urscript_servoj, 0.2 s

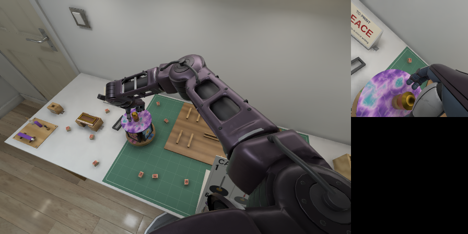R joints 82 12 -114 67 67 -72 113, 578 -54 985, -14 15 -98, 66 -72 -21, 60, tips 12 3 104, 20 76 105, 5 76 105, -8 34 53, -18 33 49. Torso joints 835. Base. Head -26 54. Camera 118 -33 1547, 53 -26 -81, -44 -90 0
servoj([1.4344, 0.2021, -1.9820, 1.1661, 1.1696, -1.2562, 1.9769])
rq_move(64)
set_thumb([0.012, 0.003, 0.104])
set_index([0.020, 0.076, 0.105])
set_middle([0.005, 0.076, 0.105])
set_ring([-0.008, 0.034, 0.053])
set_little([-0.018, 0.033, 0.049])
set_torso([0.835])
set_base([0.000, 0.000, 0.0000])
set_head([-0.4507, 0.9401])

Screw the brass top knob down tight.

servoj([1.4401, 0.2060, -1.9806, 1.1763, 1.1706, -1.2613, 1.9798])
rq_move(63)
set_thumb([0.013, 0.002, 0.104])
set_index([0.021, 0.076, 0.105])
set_middle([0.004, 0.076, 0.106])
set_ring([-0.008, 0.034, 0.054])
set_little([-0.017, 0.033, 0.049])
set_base([0.000, 0.000, -0.0001])
set_head([-0.4487, 0.9395])
